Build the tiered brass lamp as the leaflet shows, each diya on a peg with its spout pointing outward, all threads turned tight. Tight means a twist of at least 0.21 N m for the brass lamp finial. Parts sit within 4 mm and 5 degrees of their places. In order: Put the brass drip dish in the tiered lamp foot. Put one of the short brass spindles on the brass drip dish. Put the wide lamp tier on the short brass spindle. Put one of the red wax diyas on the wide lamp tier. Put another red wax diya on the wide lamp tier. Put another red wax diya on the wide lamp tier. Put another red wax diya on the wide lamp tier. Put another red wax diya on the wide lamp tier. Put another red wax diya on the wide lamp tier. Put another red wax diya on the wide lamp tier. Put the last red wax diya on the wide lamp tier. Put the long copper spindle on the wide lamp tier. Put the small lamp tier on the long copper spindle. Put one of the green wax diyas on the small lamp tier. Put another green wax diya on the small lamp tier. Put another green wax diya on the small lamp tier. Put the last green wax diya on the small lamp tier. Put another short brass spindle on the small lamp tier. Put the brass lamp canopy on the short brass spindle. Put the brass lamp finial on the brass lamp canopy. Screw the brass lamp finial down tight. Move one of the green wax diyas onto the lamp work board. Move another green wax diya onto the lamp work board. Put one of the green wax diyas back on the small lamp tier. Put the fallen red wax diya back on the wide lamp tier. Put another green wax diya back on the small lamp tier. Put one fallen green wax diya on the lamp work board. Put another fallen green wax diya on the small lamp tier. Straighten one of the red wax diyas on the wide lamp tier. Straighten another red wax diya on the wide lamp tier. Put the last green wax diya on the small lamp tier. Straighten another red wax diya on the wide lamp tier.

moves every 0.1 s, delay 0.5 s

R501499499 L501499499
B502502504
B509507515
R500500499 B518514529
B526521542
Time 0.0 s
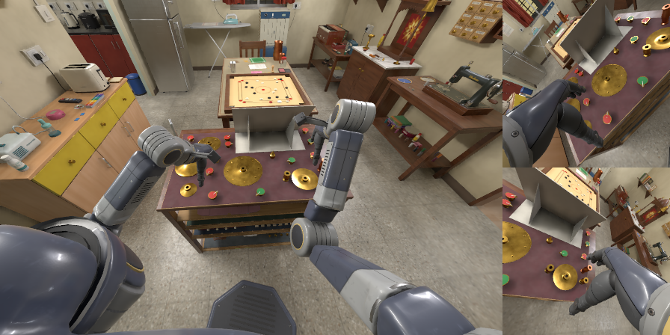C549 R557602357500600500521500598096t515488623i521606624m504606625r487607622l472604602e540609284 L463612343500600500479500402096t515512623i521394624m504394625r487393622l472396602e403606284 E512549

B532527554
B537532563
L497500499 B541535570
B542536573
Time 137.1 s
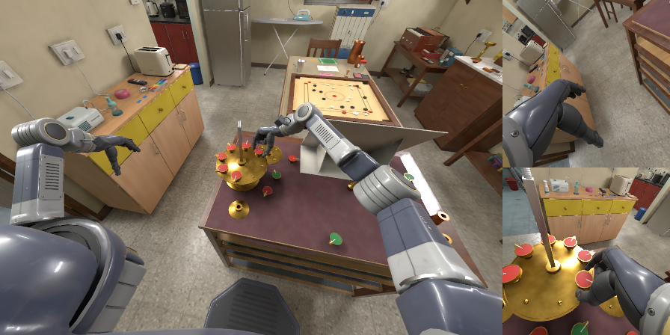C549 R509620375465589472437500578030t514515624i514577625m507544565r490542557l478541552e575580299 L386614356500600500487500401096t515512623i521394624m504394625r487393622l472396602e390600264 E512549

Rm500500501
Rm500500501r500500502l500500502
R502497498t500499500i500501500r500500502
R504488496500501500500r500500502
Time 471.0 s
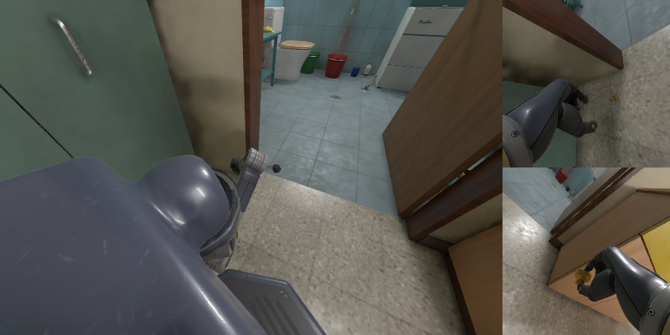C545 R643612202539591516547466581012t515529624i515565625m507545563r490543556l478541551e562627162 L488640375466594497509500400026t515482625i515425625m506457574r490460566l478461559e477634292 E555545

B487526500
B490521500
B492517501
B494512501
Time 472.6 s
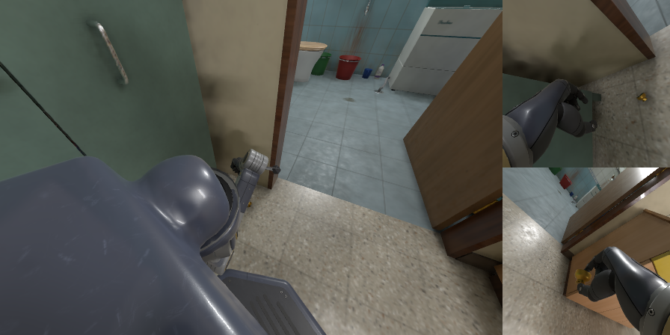C545 R643612202539591516547466581012t515529624i515565625m507545563r490543556l478541551e559627164 L488642375466594499504500400024t515480625i515426625m506457574r490460566l478461559e474634293 E555545

L504526507501519500500t501487495i502512496m500500499r500500499l500500499
L503527507500518500500t501488495i502511496m500500497r500500497l500500497
L503526507500518499500t499505502i499496502m500500501r500500501l500500501
L503526507501519499500t500505502i499495502m500500501r500500501l500500501
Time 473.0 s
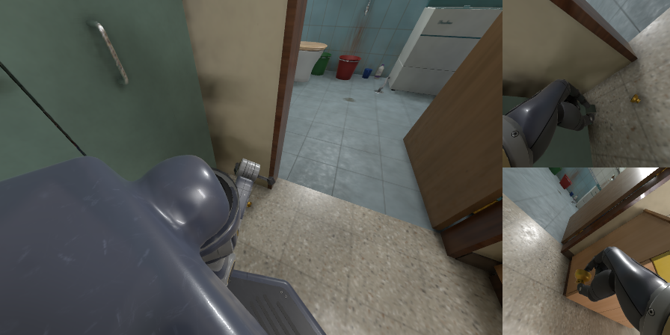C545 R643612202539591516547466581012t515529624i515565625m507545563r490543556l478541551e559627164 L489653378467594507479500402003t515466624i516439625m506457574r490460566l478461559e476635284 E555545

L503526507501519500500t500503501i499496501m500500499r500499500l501500500
L503527507500519500500i500500501m500500501r500500501l500500501
L502526508500519500500t500503501i500499501r500500501
L502526508501518500500
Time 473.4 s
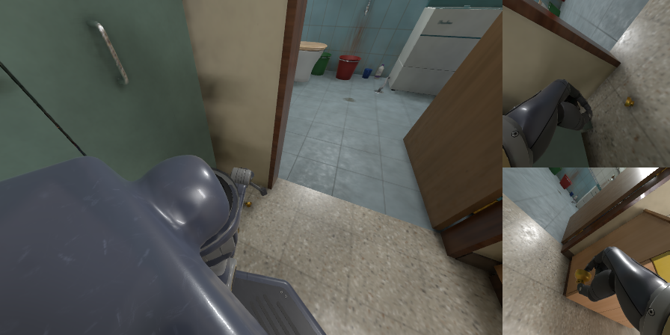C545 R643612202539591516547466581012t515529624i515565625m507545563r490543556l478541551e559627164 L491665382470594516453500412000t516457621i517447623m506456572r490460563l479461557e477636279 E555545

L503526507500518500500
L503526507500519500500
L503526508500519500500
L503526508500519499500e485495523
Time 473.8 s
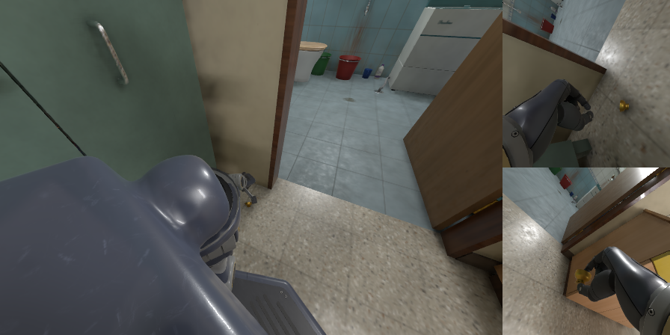C545 R643612202539591516547466581012t515529624i515565625m507545563r490543556l478541551e559627164 L493677385476594524430500429000t515461623i516443625m506457573r490460565l479461558e477636280 E555545

L503526508501519499500e484493525
L502526507501519500500
L503525507500518500500
L502519506500514500500
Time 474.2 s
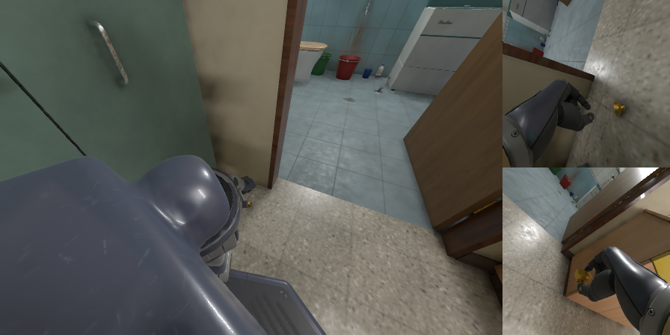C545 R643612202539591516547466581012t515529624i515565625m507545563r490543556l478541551e559627164 L494688389483594529413500451000t515465624i516442625m506457574r490460566l478461559e474635287 E555545

L501513505500510500500
L501507502500506499500
hold
hold
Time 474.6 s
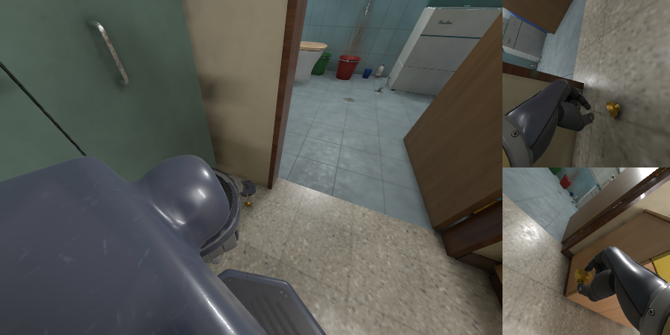C545 R643612202539591516547466581012t515529624i515565625m507545563r490543556l478541551e559627164 L496701393493594533402500480000t515465624i516442625m506457574r490460566l478461559e467631301 E555545

hold
L500509498500501501500
L500518497
L500517495500501500500
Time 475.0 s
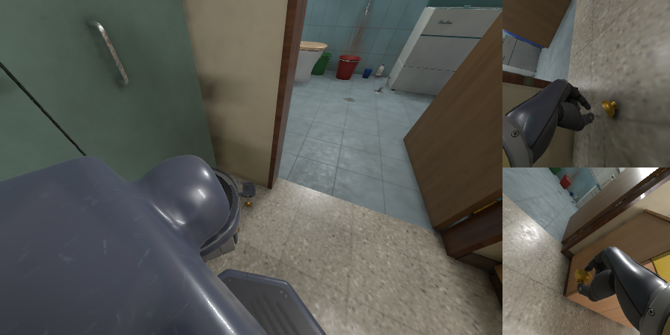C545 R643612202539591516547466581012t515529624i515565625m507545563r490543556l478541551e559627164 L497705394497594534401501490000t515465624i516442625m506457574r490460566l478461559e466629307 E555545

L500511494501501500500
L500505492501501500500
L501500491
L501497491
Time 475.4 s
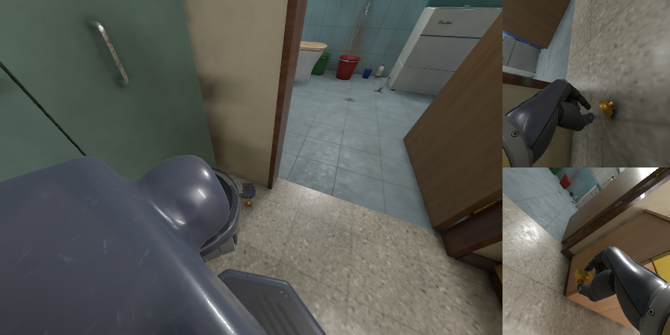C545 R643612202539591516547466581012t515529624i515565625m507545563r490543556l478541551e559627164 L497709393497594534400500491000t515465624i516442625m506457574r490460566l478461559e467628308 E555545

L501497490
L501497490
L501498490
L501499491
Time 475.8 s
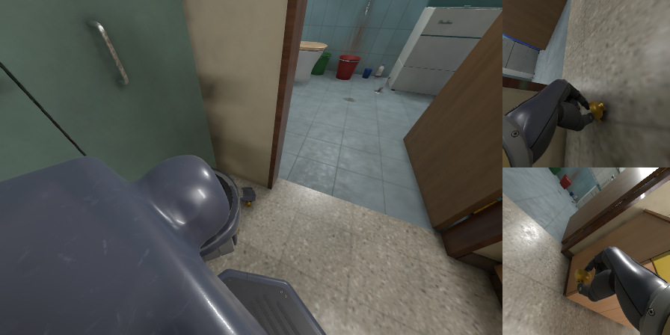C545 R643612202539591516547466581012t515529624i515565625m507545563r490543556l478541551e559627164 L497712391497594534400500492000t515465624i516442625m506457574r490460566l478461559e467629307 E555545

L500499491
L501499490
Rt502515496 L501498490
L501498490
